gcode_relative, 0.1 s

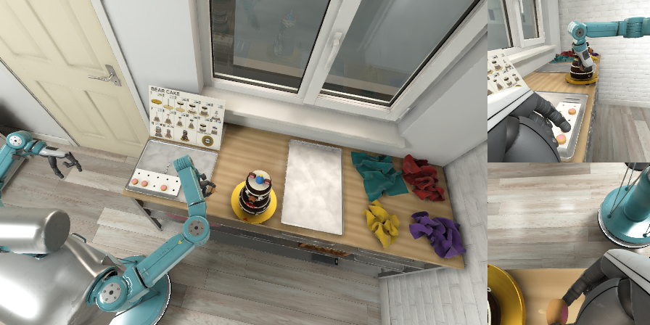R 592 -285 152, 53 -55 -65, -71 13 -69, 14, tips 15 26 124, 16 66 125, 6 45 64. L 364 293 220, -37 -55 -75, -72 68 -14, 44, tips 15 -6 124, 15 -87 126, 6 -44 75. Base. Camera 195 -552 1263, 47 15 -87, 42 -91 7

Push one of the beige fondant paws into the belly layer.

T1 G91 G1 X4.2 Y-19.6 Z-10.0 A-3.7 B2.8 C4.4 S0.4
T2 G91 G1 X0.0 Y0.0 Z0.0 A0.0 B0.0 C0.0 S44.1
